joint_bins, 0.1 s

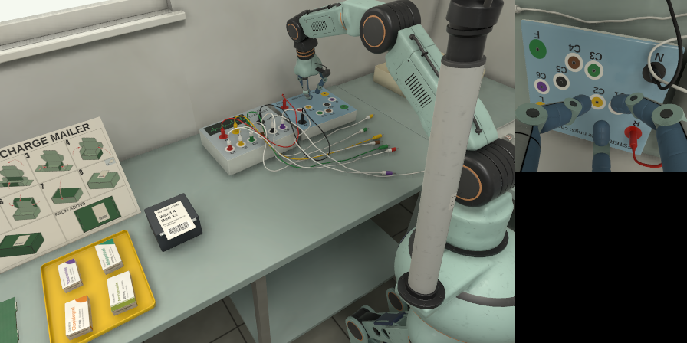R joints 0 41 62 -13 68 -62, 623 -57 146, 3 -21 -98, 41 89 -18, 23, tips 0 -20 147, 17 10 147, -17 10 147. Torso joints 269. Base. Camera -297 667 785, 67 -35 -65, -51 -86 -6

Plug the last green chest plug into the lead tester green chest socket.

125 121 149 109 123 133 42 128 128 128 128 128 128 128 128 128 128 128 128 128
